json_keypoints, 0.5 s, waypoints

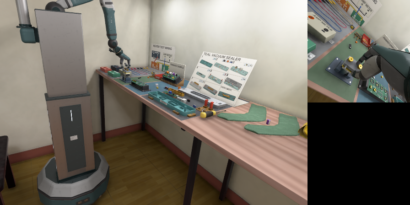R 71 -493 114, 0 0 -100, -1 -100 0, 13, tips 15 27 124, 15 67 125, 7 44 74. Base. Camera -1398 152 428, 78 -51 -36, -53 -85 6
{"arm": {"points": [71.1, -492.3, 233.6, 71.5, -476.0, 113.5, 71.1, -509.5, 113.6], "thumb": [15.5, 27.0, 124.1], "index": [15.2, 67.1, 125.4], "middle": [6.5, 43.8, 74.1]}, "base": [0.0, 0.0, 0.000]}

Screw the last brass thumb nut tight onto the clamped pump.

{"arm": {"points": [40.7, -497.6, 233.3, 41.9, -481.9, 113.2, 39.8, -515.0, 113.4], "thumb": [15.2, 26.9, 124.1], "index": [15.1, 65.2, 125.3], "middle": [6.4, 43.0, 73.6]}, "base": [-0.1, 0.0, -0.001]}
